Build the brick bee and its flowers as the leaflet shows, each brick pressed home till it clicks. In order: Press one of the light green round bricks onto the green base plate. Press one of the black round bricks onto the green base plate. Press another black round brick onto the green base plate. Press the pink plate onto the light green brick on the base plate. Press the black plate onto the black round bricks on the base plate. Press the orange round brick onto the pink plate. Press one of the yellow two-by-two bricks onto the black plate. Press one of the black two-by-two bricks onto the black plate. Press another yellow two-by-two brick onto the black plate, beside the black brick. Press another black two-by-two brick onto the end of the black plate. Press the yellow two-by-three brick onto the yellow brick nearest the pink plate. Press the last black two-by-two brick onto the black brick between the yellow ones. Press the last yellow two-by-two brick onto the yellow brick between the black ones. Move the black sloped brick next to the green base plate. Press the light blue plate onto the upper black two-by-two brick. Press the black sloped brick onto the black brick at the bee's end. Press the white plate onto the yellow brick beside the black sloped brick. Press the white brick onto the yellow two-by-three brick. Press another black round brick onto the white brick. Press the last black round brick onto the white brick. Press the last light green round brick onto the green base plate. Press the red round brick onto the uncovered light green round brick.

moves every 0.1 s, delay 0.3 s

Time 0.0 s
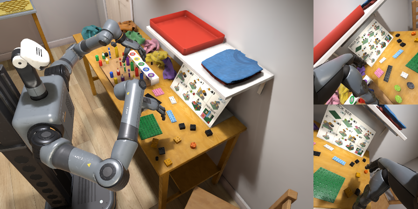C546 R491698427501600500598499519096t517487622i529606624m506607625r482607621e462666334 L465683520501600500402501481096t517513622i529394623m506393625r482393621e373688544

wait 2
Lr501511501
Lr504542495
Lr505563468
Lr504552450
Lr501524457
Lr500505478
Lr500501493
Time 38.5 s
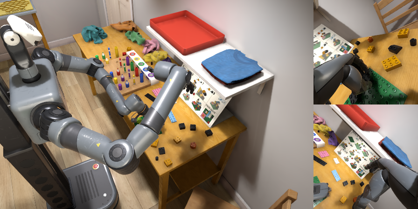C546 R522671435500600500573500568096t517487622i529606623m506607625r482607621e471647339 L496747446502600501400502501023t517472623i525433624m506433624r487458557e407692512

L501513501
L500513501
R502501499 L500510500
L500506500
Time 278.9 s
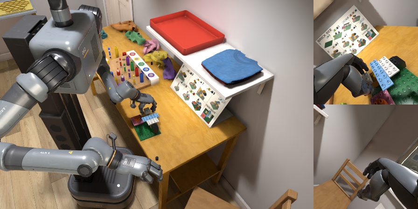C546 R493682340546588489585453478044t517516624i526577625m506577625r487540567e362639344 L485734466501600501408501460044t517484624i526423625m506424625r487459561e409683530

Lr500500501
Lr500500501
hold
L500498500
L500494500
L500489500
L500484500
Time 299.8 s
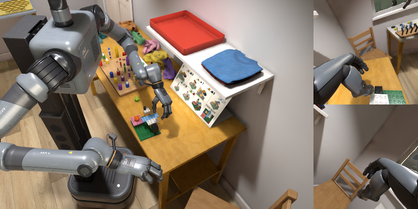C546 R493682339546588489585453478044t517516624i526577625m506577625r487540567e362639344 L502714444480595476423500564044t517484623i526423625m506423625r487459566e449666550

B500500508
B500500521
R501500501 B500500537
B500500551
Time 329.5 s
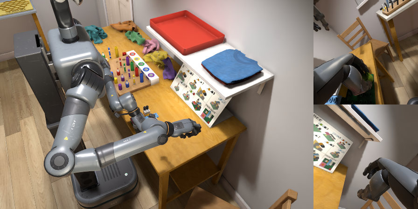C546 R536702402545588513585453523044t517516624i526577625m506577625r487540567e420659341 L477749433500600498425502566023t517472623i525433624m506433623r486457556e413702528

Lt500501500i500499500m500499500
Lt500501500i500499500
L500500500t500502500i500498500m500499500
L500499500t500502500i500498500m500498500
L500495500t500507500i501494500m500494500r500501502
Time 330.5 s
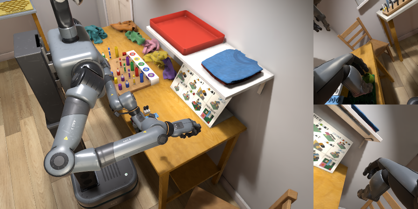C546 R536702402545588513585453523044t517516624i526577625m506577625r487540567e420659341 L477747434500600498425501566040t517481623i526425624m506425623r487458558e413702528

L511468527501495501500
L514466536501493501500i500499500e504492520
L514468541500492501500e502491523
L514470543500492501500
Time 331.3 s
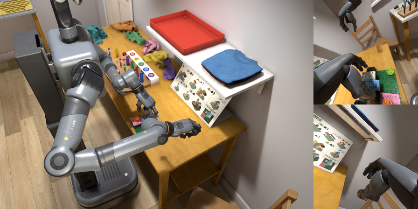C546 R536702402545588513585453523044t517516624i526577625m506577625r487540567e420659341 L485722454499600498416500555070t517496624i528410625m506410624r487459566e415697540

L506479549500494501500
L504482551500494500500
L501485552501494500500
L498487552501495500500
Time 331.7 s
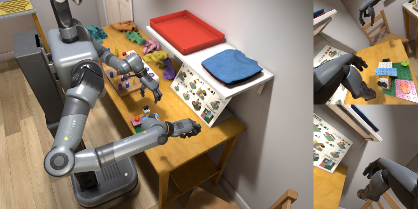C546 R536702402545588513585453523044t517516624i526577625m506577625r487540567e420659341 L489711475498600499411499545070t517496624i528410625m506410624r487459566e412693549

L495490553500496500500
L493492554500496499500
L491495554500496499500
L489498553500496500500
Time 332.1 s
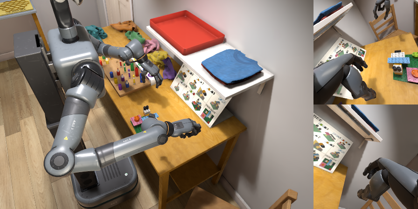C546 R536702402545588513585453523044t517516624i526577625m506577625r487540567e420659341 L490704497498600498407499537070t517496624i528410625m506410624r487459566e402688559

L488500552500496499500
L487502553501496499500
L485503552501496499500
L484504552500495499500
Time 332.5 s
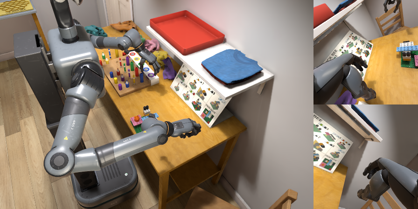C546 R536702402545588513585453523044t517516624i526577625m506577625r487540567e420659341 L485701523500600498405500531070t517496624i528410625m506410624r487459566e382679568

L484505551500495499500
L484506552500495499500
L483507551500494499500e475493493
L482507551500494499500e478496491
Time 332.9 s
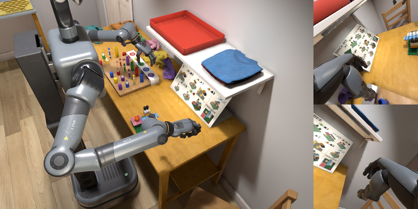C546 R536702402545588513585453523044t517516624i526577625m506577625r487540567e420659341 L479703546502600498403502525070t517496624i528410625m506410624r487459566e366672569

L481508550500493499500
L481509550501492498500
L480511550501492498500
L480512549500491498500
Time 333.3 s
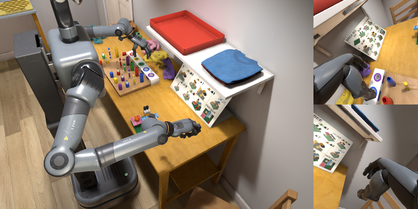C546 R536702402545588513585453523044t517516624i526577625m506577625r487540567e420659341 L471705568504600498401505517070t517496624i528410625m506410624r487459566e356669565

L481515548500490498500
L482518547501490498500
L481521547501489498500
L482523546501488498500
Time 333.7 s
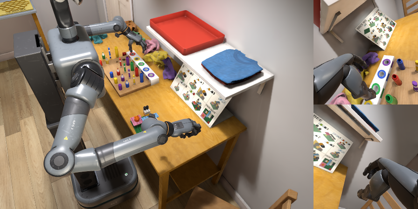C546 R536702402545588513585453523044t517516624i526577625m506577625r487540567e420659341 L464709587507600498400508505070t517496624i528410625m506410624r487459566e352669562

L482524545501488498500
L483525544502488498500
L483527543502487498500
L483528542501487498500
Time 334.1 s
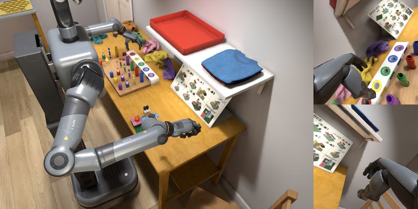C546 R536702402545588513585453523044t517516624i526577625m506577625r487540567e420659341 L456718608511599500401511489070t517496624i528410625m506410624r487459566e351672560

L485527540501487499500
L487526536502488499500
L490522528502491499500
L493517520501494499500
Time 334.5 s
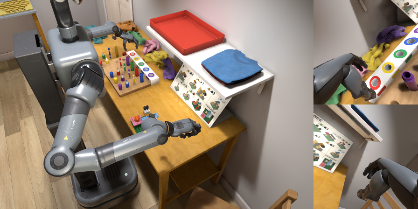C546 R536702402545588513585453523044t517516624i526577625m506577625r487540567e420659341 L447731629514599504406515469070t517496624i528410625m506410624r487459566e355677559

L496509511
L499503503501499500500
L500500500
hold
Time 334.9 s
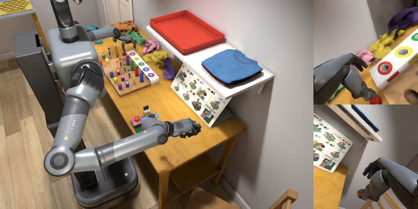C546 R536702402545588513585453523044t517516624i526577625m506577625r487540567e420659341 L443739640515599507411516458070t517496624i528410625m506410624r487459566e359679560

hold
hold
L499504499
L498508499
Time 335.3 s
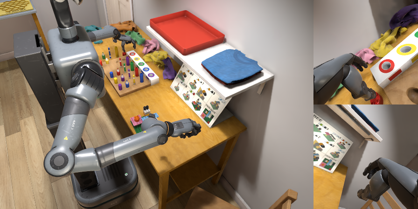C546 R536702402545588513585453523044t517516624i526577625m506577625r487540567e420659341 L443740641515599508411517458070t517496624i528410625m506410624r487459566e360679560

L498510499
L500508499
L500506500
hold
L499503506
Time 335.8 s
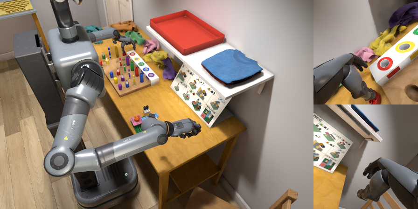C546 R536702402545588513585453523044t517516624i526577625m506577625r487540567e420659341 L442743641515599508411517457070t517496624i528410625m506410624r487459566e360680559

L498503512
L497503514
L496504515
L497501515
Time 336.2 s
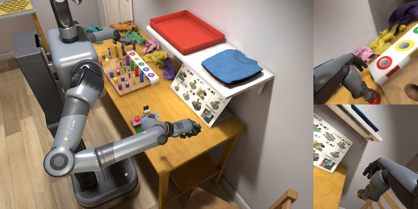C546 R536702401545588513585453523044t517516624i526577625m506577625r487540567e420659341 L442743641514599508411516457070t517497624i528410625m506410624r487459566e361680560

L498500514
L498500514
L498500513
L498500509
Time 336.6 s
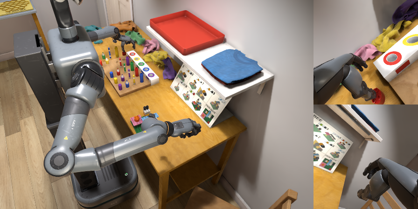C546 R536702402545588513585453523044t517516624i526577625m506577625r487540567e420659341 L441744648515599507411516457070t517496624i528410625m506410624r487459566e366679563

hold
L500497500
L500494500
L500492500
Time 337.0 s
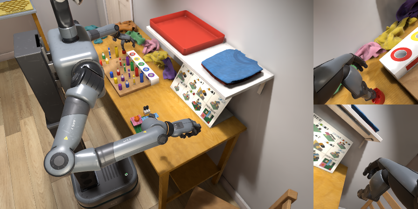C546 R536702402545588513585453523044t517516624i526577625m506577625r487540567e420659341 L440744653515599507411516457070t517496624i528410625m506410624r487459566e370678565

L500491500
L500494500
L500497500
hold
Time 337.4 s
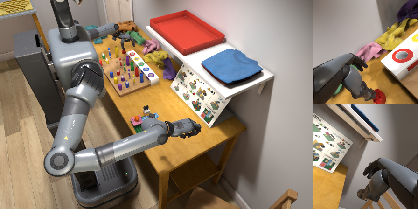C546 R536702402545588513585453523044t517516624i526577625m506577625r487540567e420659341 L440742653515599508411517457070t517496624i528410625m506410624r487459566e369678565

hold
hold
L496498498499502501500t500495500i499506500m500506500
L493496496499505502500t500490500i499511500m500511500
L491498495499510503500t500489500i499512500m500512500
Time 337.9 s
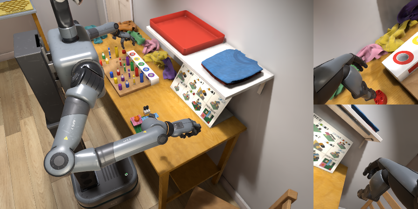C546 R536702402545588513585453523044t517516624i526577625m506577625r487540567e420659341 L440741653515599508411517457070t517496624i528410625m506410624r487459566e368677565

L490503495498513505500t500498500i500501500m500501500
L490505495498514506500t500489499i500505500m500505499r500500498
L490505494499515506500t500498500i500502500m500502500r500501500
L491504494499514505500t500497500
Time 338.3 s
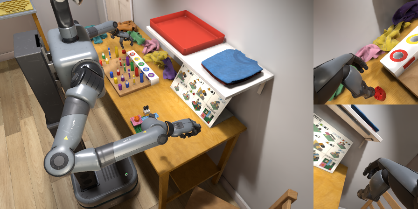C546 R536702402545588513585453523044t517516624i526577625m506577625r487540567e420659341 L437740651512599506407513464052t517488624i527420625m506419625r487459566e367676566

L491504495499512504500t500492499i500506499m500505499r500501500
L493503496499509504500t500501500i500501500m500501500r500500501
L495503497499506503500t500502500i500499500
L497501498500503501500m500498501
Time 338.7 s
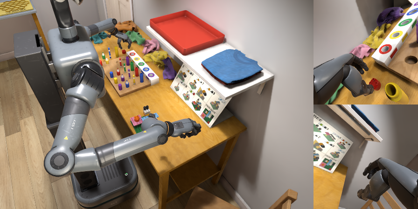C546 R536702402545588513585453523044t517516624i526577625m506577625r487540567e420659341 L433742649505600502401505485044t517483624i526423625m506422624r487460566e371673569

hold
hold
L500500500500500501500
hold
